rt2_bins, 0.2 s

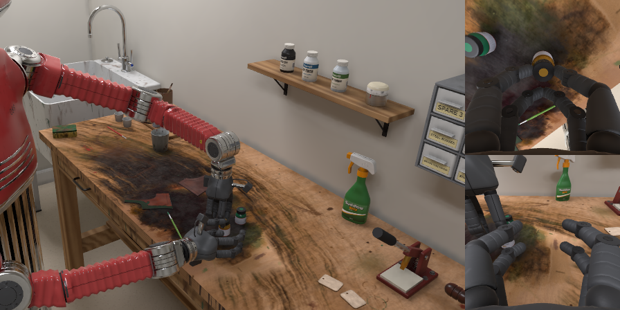R 644 77 105, 60 78 -17, 80 -61 0, 53, tips 18 -34 146, 18 35 147, -18 34 147, -18 -34 147. L 600 196 67, -1 0 -100, -16 -99 0, 23, tips 18 20 145, 18 -19 145, -18 -3 146, -18 6 146. Camera 722 -995 874, -7 89 -45, 99 10 5

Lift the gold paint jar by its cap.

0 128 128 128 128 128 128 149 128 128 128 128 128 128 128 128 128 128 128 128 128 128 155 128 128 125 238 128 128 128 128 128 128 128 128 128 128 128 128
